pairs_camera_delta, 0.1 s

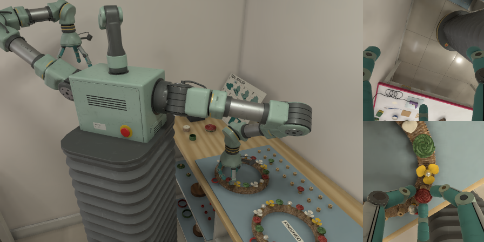R 213 257 1143, 1 88 48, -79 30 -54, 27, tips 0 -23 147, 18 10 147, -19 10 147. L -505 -270 1222, 1 88 47, 94 15 -30, 142, tips 0 82 147, 71 -41 147, -71 -41 147. Base. Camera 1657, -1 -88 -48

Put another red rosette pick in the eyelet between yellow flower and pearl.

R: position x=+0 y=+4 z=+2 rotation rx=+0.0 ry=+0.0 rz=+0.1 grip=-15 thumb thumb_x=+0 thumb_y=+4 thumb_z=-2 index index_x=-3 index_y=-2 index_z=-1 middle middle_x=+4 middle_y=-2 middle_z=-2 | L: position x=+0 y=+0 z=+0 rotation rx=+0.0 ry=+0.0 rz=+0.0 | base forward=+0 left=+0 turn_left=+0.0
